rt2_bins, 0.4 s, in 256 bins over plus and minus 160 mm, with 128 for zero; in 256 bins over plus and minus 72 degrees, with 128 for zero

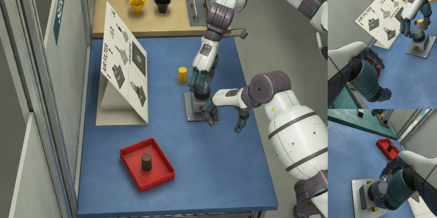R 629 34 973, 0 0 -100, 46 89 0, 49, tips 22 23 153, 30 92 154, 6 93 154. L 553 302 1062, -1 0 -100, -92 40 1, 60, tips 21 -18 153, 30 -99 154, 6 -98 154. Camera 645 1312 2126, 7 -70 -71, -99 -11 1

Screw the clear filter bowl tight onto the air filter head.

0 129 129 128 128 127 86 188 129 145 122 127 115 125 129 120 126 128 128 128 128 128 128 125 128 128 128 128 128 128 128 128 128
